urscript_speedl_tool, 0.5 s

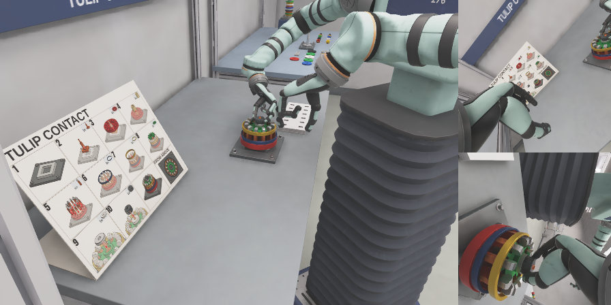R 104 456 975, -40 65 -65, 85 0 -52, 12, tips 9 21 104, 14 55 104, 6 36 54. L 133 290 597, 0 100 0, 95 0 -32, 25, tips 13 -13 104, 13 -66 106, 5 -36 62. Base. Camera 563, 0 51 86, 100 -1 0

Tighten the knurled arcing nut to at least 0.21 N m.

speedl(in_tool([-0.002, 0.001, -0.001, 0.20, 0.00, 0.18]), a=5) # right
rq_move(255) # right
set_thumb([0.003, 0.001, -0.002]) # right
set_index([0.000, 0.000, 0.000]) # right
set_middle([0.000, 0.002, -0.002]) # right
speedl(in_tool([0.000, 0.000, 0.000, 0.00, 0.00, 0.00]), a=5) # left
rq_move(175) # left
set_thumb([0.000, 0.000, 0.000]) # left
set_index([0.000, 0.000, 0.000]) # left
set_middle([0.000, 0.000, 0.000]) # left
set_base([0.000, 0.000, 0.000])
